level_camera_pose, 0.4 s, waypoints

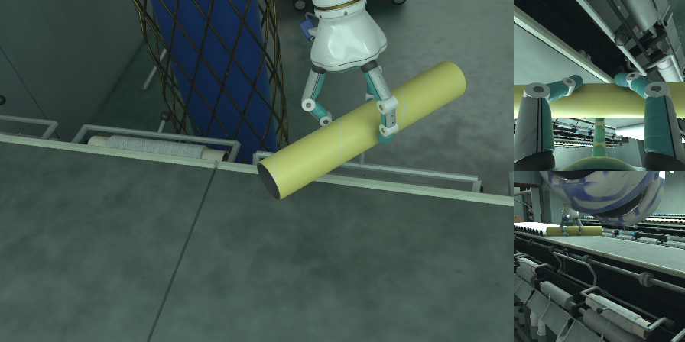R 82 473 456, 16 94 -31, 99 -16 1, 62, tips 0 -37 146, 32 15 146, -39 23 147. Camera 1767, -9 77 63, 99 12 0
R521618364516594469599484501062t500500500i500500500m500500500

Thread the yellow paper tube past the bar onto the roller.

R525619380504593463593483468047t500507498i490500498m515489497
